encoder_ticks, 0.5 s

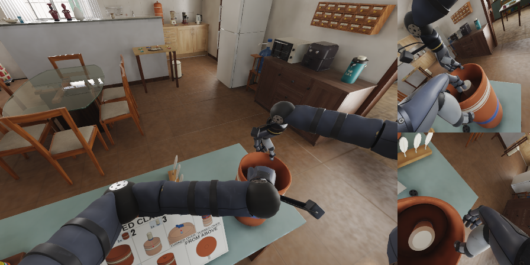R joints 86 66 -97 100 74 -73 21, 501 -383 294, -38 -25 -89, 89 16 -43, 42, tips 16 18 124, 21 75 125, 4 75 125, -12 76 122, -28 78 109. L joints 61 -15 -88 97 19 -82 76, 352 -284 314, 8 -20 -98, -82 55 -18, 56, tips 15 -11 124, 24 -82 125, 6 -82 125, -10 -40 66, -21 -40 59. Torso joints 920. Base. Head -12 41. Camera 133 -18 800, 73 -16 -66, -21 -98 0
3030,2800,946,3183,2887,1219,2288,42,16,18,124,21,75,125,4,75,125,-12,76,122,-28,78,109,2737,1875,1042,3156,2262,1111,2907,56,15,-11,124,24,-82,125,6,-82,125,-10,-40,66,-21,-40,59,920,0,0,2048,1909,2517

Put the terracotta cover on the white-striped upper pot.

3136,2847,973,3205,2957,1112,2234,42,16,18,124,20,75,125,4,75,125,-13,76,121,-28,78,109,2823,2020,1100,3312,2372,1112,2963,56,15,-11,124,24,-83,125,6,-82,125,-10,-40,66,-21,-39,60,921,0,0,2048,1909,2517
